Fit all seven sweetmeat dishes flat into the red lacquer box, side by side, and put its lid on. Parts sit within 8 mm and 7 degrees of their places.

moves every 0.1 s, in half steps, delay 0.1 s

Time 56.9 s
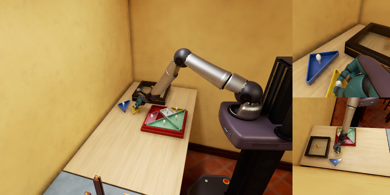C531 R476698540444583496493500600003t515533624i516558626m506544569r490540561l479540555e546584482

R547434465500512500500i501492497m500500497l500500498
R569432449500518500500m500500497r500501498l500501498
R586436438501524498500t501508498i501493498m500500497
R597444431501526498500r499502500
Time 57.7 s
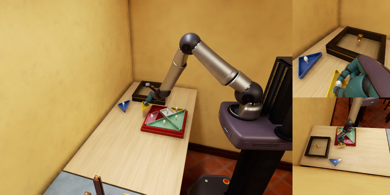C531 R497680525445583508513500599003t515533624i516558626m506544564r490542558l478541552e549560464

R608480422501530498500i501493498
R599506429500526500500
R585530441500522500500
R557544460500516500500
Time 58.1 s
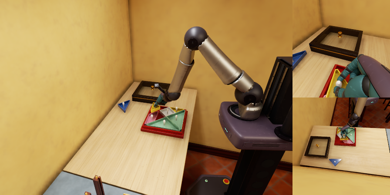C531 R514677513447583517529500596003t515533624i516559626m506544565r490542558l478541552e552553454

R533544477
R516532489
hold
hold
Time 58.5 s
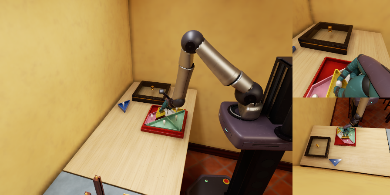C531 R521683508448583520536500593003t515533624i516559626m506544565r490542558l478541552e548557454

hold
hold
R502508501500502500500
R501516503
